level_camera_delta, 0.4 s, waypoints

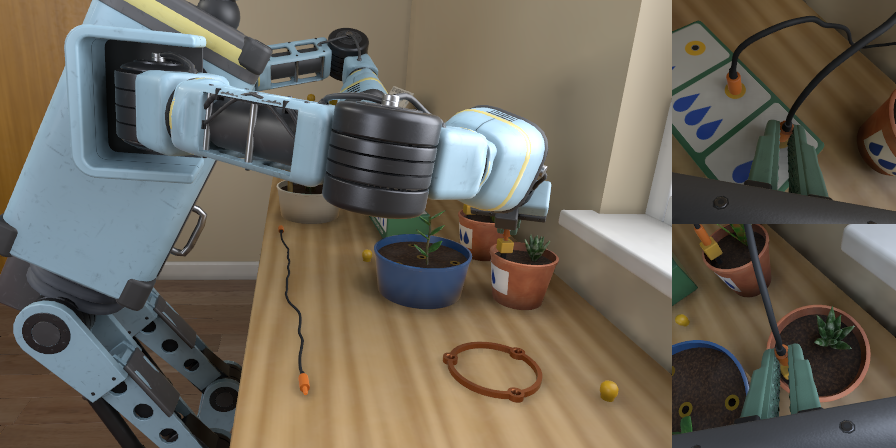R 299 275 840, 27 69 67, 93 -1 -36, 9. L 184 321 1153, 53 68 51, 69 0 -72, 9. Base. Camera 418, 1 32 95, 100 -3 0

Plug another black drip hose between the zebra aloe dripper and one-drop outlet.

R500531498495500503491 L499520500497500505491 B500500500
